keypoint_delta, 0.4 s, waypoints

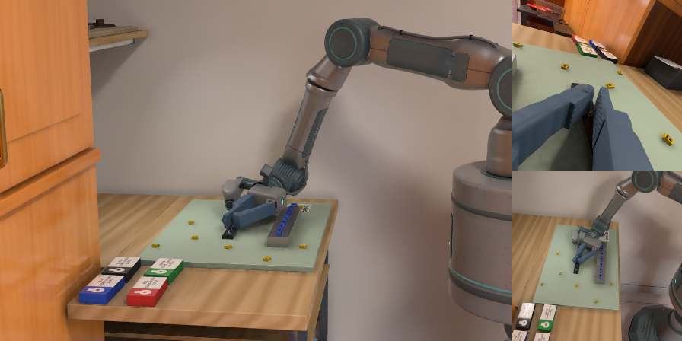R -63 498 1829, -55 22 -80, -83 -5 56, 6. Base. Camera 536, 0 21 98, 100 1 0

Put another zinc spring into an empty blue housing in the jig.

R500501500495500503505501496 B500500500
